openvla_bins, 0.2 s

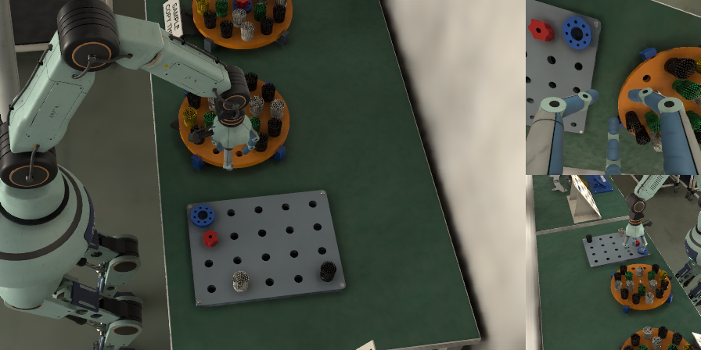R -74 -50 1816, -2 52 85, 14 -84 52, 50, tips 0 -33 146, 29 16 147, -28 16 146. Base. Camera 1649, 3 -53 -85

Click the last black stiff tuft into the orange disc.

152 152 114 128 128 130 89 128 128 128 128 128 128 128 128 128 128 128 128
